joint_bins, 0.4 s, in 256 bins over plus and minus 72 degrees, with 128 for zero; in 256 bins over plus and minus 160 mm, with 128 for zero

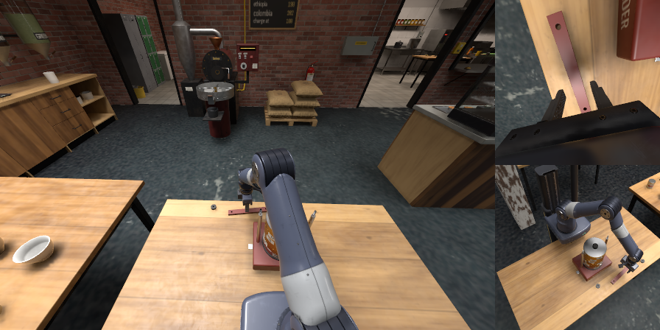R joints -19 62 68 1 50 100, 574 179 65, -1 0 -100, -99 -14 1, 50. Torso joints 539. Base. Camera 27 157 814, 76 2 -64, 3 -100 0

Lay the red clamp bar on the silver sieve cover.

128 129 127 128 128 128 116 128 128 128 128
